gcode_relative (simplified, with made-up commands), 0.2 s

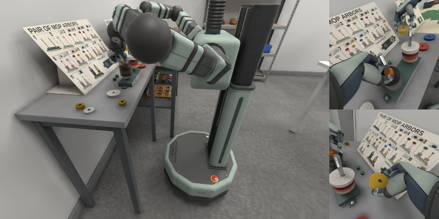R 514 -136 952, -20 46 -87, 90 43 2, 29, tips 13 9 105, 12 65 105, 6 37 53, -8 36 47. L 449 66 928, -20 -45 -87, -91 41 0, 10, tips 13 -21 105, 15 -50 106, 6 -38 52, -8 -36 47. Base. Camera 177 740 1150, 9 -81 -57, -99 -11 0

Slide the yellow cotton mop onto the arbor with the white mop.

T1 G91 G1 X-18.7 Y20.9 Z38.4 A0.0 B0.0 C0.0 S14.4
T2 G91 G1 X-0.1 Y0.0 Z-0.6 A0.0 B0.0 C0.0 S0.0
T2 M100 (thumb) 0.0 1.8 0.2
T2 M100 (index) -0.6 -1.6 1.1
